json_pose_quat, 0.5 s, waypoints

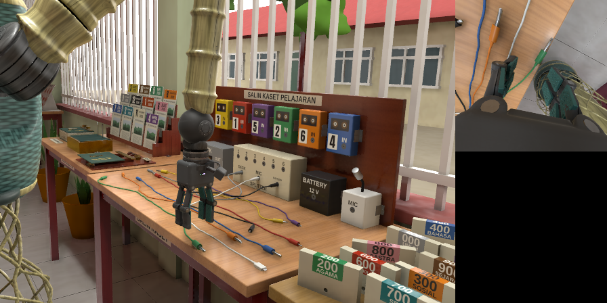R 389 -428 68, 0 1 -100, -99 12 0, 60. Base. Camera -325 -1123 425, 76 63 -18, 64 -76 3
{"arm": {"position": [0.389, -0.428, 0.068], "rotation": [0.003, -0.662, 0.750, 0.001], "gripper": 0.060}, "base": [0.000, 0.000, 0.000]}

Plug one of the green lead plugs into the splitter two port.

{"arm": {"position": [0.382, -0.431, 0.064], "rotation": [0.002, -0.651, 0.759, 0.002]}}
